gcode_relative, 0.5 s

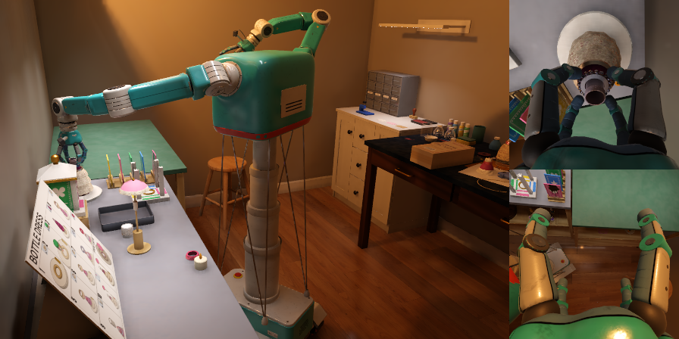R 310 -188 464, 49 48 -73, 35 -87 -34, 126, tips 0 -73 123, 72 0 123, 0 72 123, -72 0 123. L 512 543 141, 0 0 -100, 10 99 0, 48, tips 0 31 123, 30 0 123, 0 -30 123, -30 0 123. Base. Camera -896 1397 664, 53 -78 -34, -83 -56 1

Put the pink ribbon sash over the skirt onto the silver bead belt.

T2 G91 G1 X-18.6 Y0.7 Z55.8 A5.2 B-1.4 C2.4 S82.3
T2 M100 (thumb) 0.0 4.7 -0.2
T2 M100 (index) 4.1 0.0 -0.2
T2 M100 (middle) 0.0 -4.4 -0.2
T2 M100 (ring) -5.1 0.0 0.2
